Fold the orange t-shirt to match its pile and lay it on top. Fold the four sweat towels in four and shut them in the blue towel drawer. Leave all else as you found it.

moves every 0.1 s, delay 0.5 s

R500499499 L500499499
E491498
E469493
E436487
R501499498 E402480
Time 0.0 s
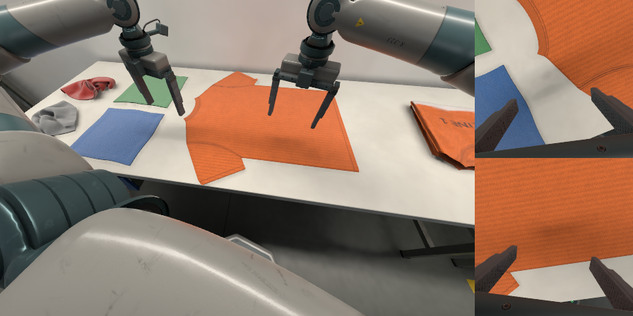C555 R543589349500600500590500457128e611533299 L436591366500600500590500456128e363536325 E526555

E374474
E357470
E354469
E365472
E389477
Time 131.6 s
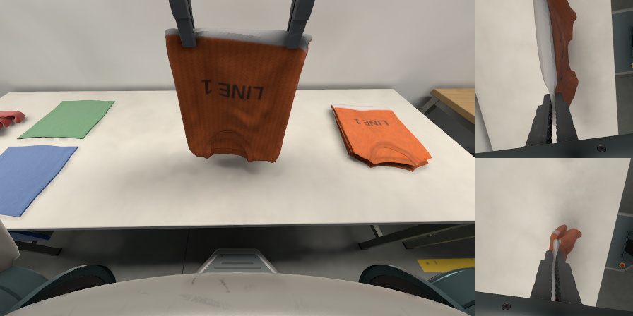C552 R525528340500599514501514401006e604472294 L477528340500599514501514401007e401485308 E500552

B511428493
B511426493
B511425493
B511426493
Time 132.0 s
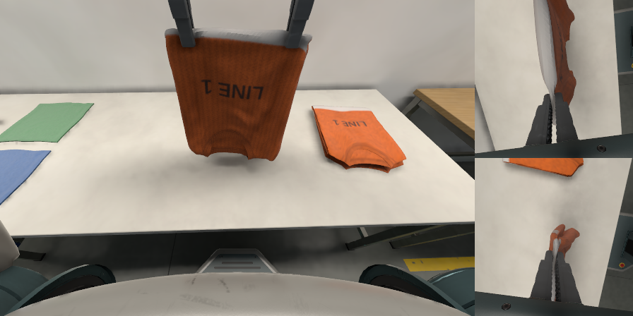C552 R525528340500599514501514401006e605472294 L477528340500599514501514401007e402485309 E500552

B511427493
B510429493
B510431494
B509435494
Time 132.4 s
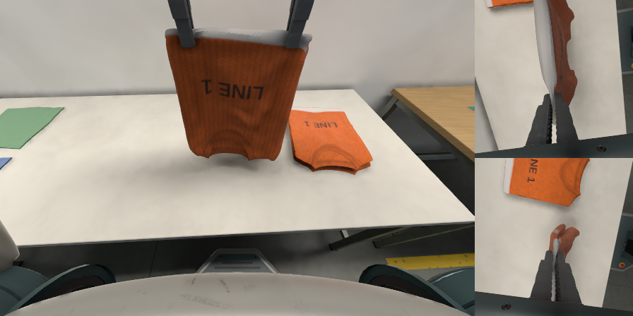C552 R525528340500599514501514401006e605472294 L476528340500599514501514401007e402485308 E500552

B509440494
B508445494
B507451495
B506457496
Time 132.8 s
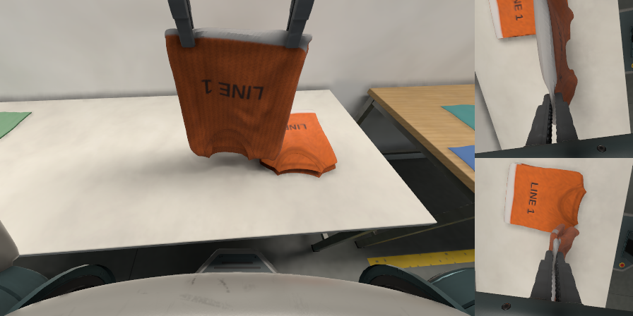C552 R525528340500599514501514401006e604472294 L476528339500599514501514401007e402485308 E500552

B505464497
B505471498
B503479498
B502488498
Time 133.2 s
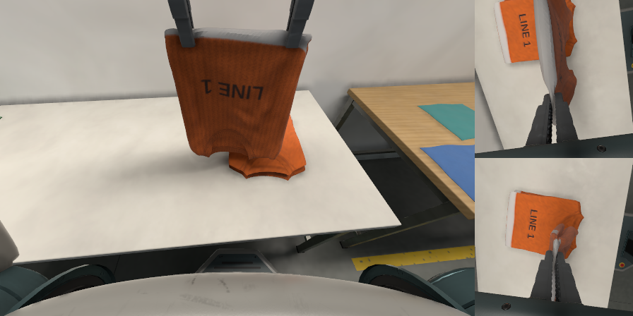C552 R525528340500599514501514401006e603472294 L476528339500599514501514401007e400485308 E500552

hold
hold
hold
hold
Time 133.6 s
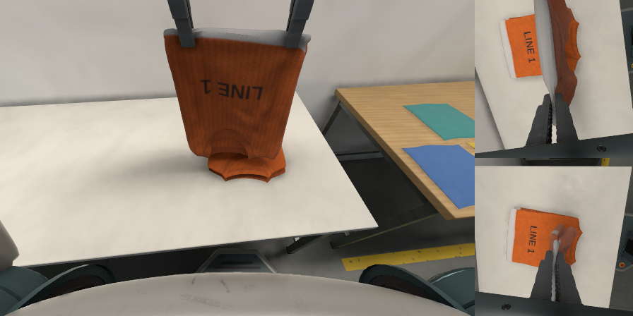C552 R525528340500599514501514401006e601472294 L476528339500599514501514401007e398485308 E500552

hold
hold
hold
hold
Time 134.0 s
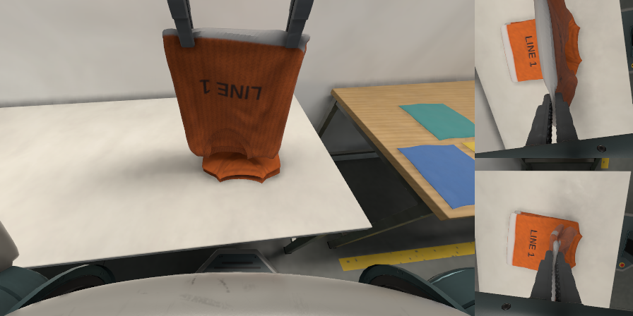C552 R525528340500599514501514401006e601472294 L476528339500599514501514401007e398485308 E500552

hold
hold
hold
R500499498 L500499498
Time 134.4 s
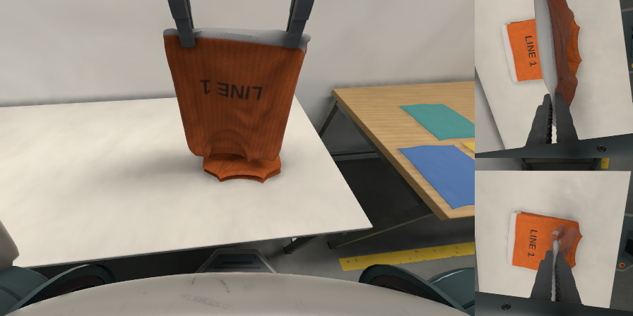C552 R525528340500599514501514401006e601472294 L476528340500599514501514401007e398485308 E500552

R500499495 L500499495
R500499490 L499500490500501500500
R499499483 L499500483
R499498477 L498499476
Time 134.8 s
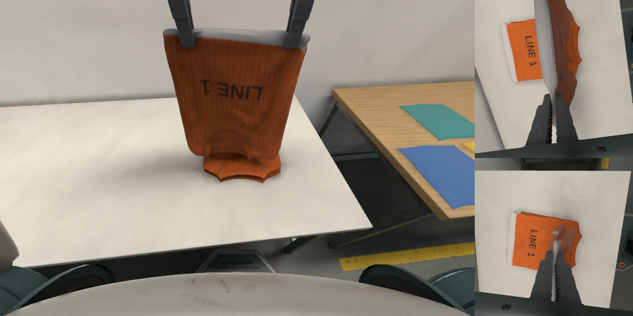C552 R525528340500599514501514401006e601472294 L476528340500599514501514401007e398485308 E500552

R498498473 L498499472
R498499471 L498499470500500500500
R498499471500500500500 L498499470
R498499472e504494488 L498499471e494493490
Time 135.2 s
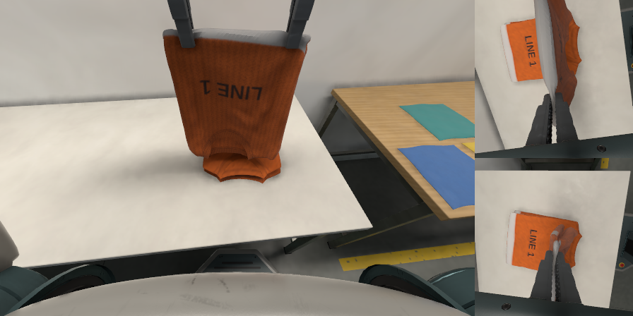C552 R525528338500599514501514401006e601472293 L476528338500599514501514401007e397485307 E500552

R499499475 L498499475500499500500
R499499480 L499499480
L499499486
hold
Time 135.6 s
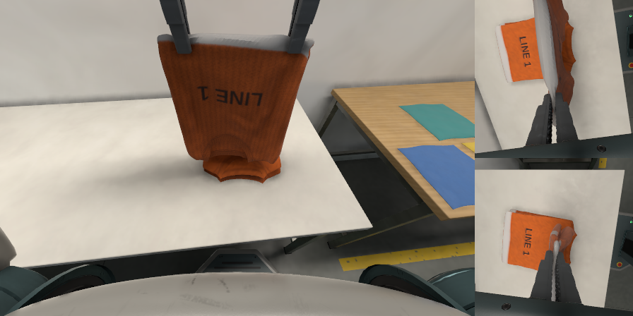C552 R524528331500599514501514401006e603471290 L476528330500599514500514401007e395484305 E500552

R500500498
hold
hold
R500499498500500500500
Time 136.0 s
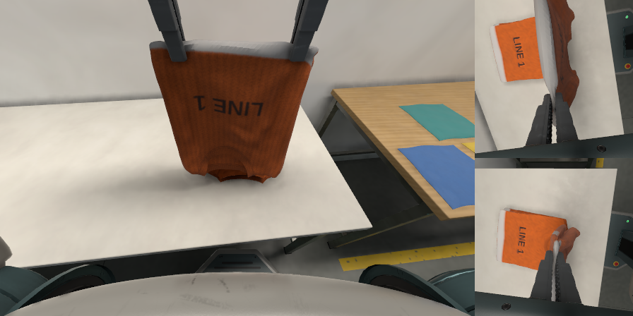C552 R524528324500599514501514401006e604469287 L475528323500599515501515401007e394482302 E500552

hold
hold
hold
hold
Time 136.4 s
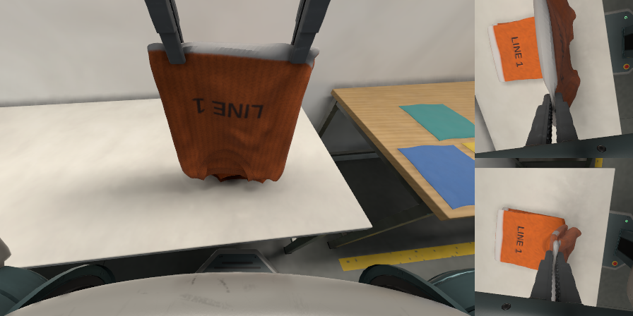C552 R524528323500599514501514401006e604469286 L475528322500599514502514401007e394482301 E500552

hold
hold
hold
hold
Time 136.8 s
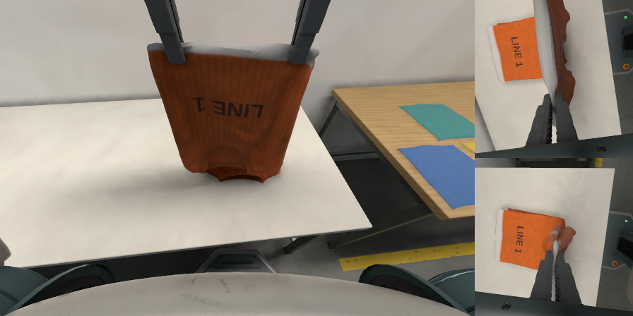C552 R524528323500599514501514401006e604469287 L475528322500599514502514401007e394482301 E500552

hold
hold
hold
hold
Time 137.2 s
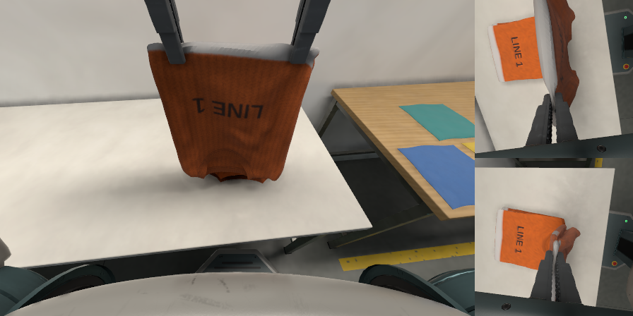C552 R524528323500599514501514401006e604469287 L475528322500599514502514401007e394482301 E500552

hold
hold
hold
hold
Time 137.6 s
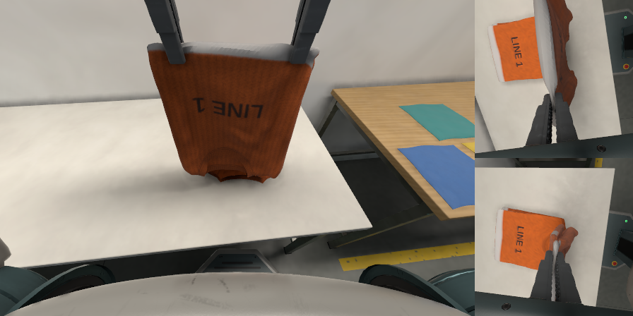C552 R524528323500599514501514401006e604469287 L475528322500599514502514401007e394482301 E500552

hold
hold
R504502501 L504502502499501500500
R509505504499500500500 L508506505
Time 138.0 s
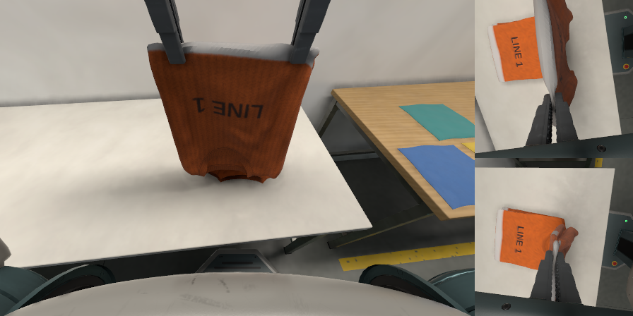C552 R524528323500599514501514401006e604469287 L475528322500599514502514401007e394482301 E500552

R514511508498501500500 L513511510498501500500
R516515511 L516515513498501501500
R515520513498501500500 L515520515497501500500
R511524514497501500500e507513513 L511524515497501500500
R506529514497501500500e504514516 L506529514497501500500
